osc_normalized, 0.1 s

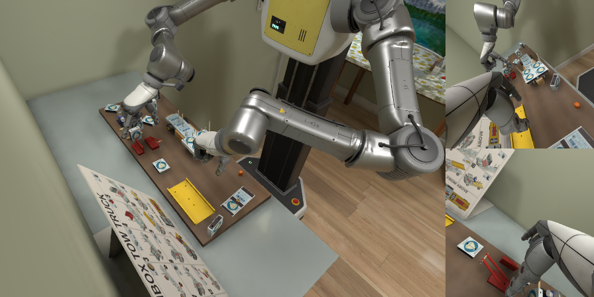R 640 -117 965, 6 0 -100, 100 3 6, 73, tips 9 -10 133, 17 112 134, 6 47 80, -11 43 71. L 562 156 986, 0 0 -100, -7 100 0, 27, tips 14 -20 134, 17 -80 135, 7 -47 80, -11 -43 71. Base. Camera 879 525 1535, -49 -51 -70, -77 64 7

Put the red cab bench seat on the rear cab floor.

[0.015, -0.016, -0.061, 0.000, 0.000, 0.000, -0.41, 0.000, 0.000, 0.000, 0.000, 0.000, 0.000, 0.000, 0.000, 0.000, 0.000, 0.000, 0.000, 0.000, 0.000, 0.000, 0.000, 0.000, 0.000, 0.48, 0.000, 0.000, 0.000, 0.000, 0.000, 0.000, 0.000, 0.000, 0.000, 0.000, 0.000, 0.000, 0.000, 0.000, 0.000]
